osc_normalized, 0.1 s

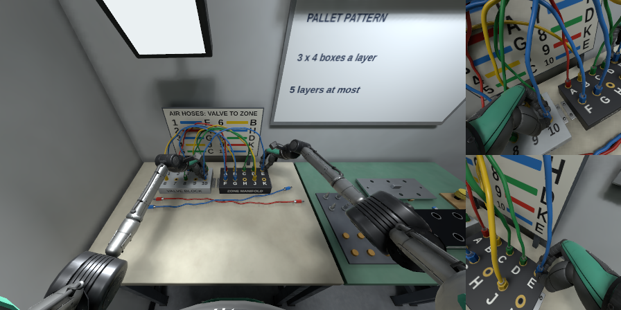R 638 -153 70, -12 35 -93, 97 22 -4, 7, tips 15 35 124, 23 58 126, 7 56 125, -10 43 56, -22 42 51. L 576 136 74, -3 -34 -94, -100 7 1, 6, tips 14 -35 124, 25 -57 126, 6 -56 125, -10 -43 56, -22 -42 51. Base. Head 0 40. Camera 89 0 616, 76 0 -65, 0 -100 0

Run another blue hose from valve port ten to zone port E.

[0.000, 0.000, 0.000, 0.000, 0.000, 0.000, 1.00, -0.009, -0.039, 0.015, 0.008, 0.034, 0.015, 0.001, 0.009, 0.005, 0.000, 0.000, 0.000, 0.000, 0.000, 0.000, -0.002, 0.000, 0.001, 0.005, -0.003, 0.003, 1.00, -0.004, 0.028, 0.004, 0.002, -0.016, 0.003, 0.001, -0.015, 0.004, 0.001, 0.002, 0.007, 0.000, 0.000, 0.000, 0.000, 0.000, 0.000, 0.000, 0.000]
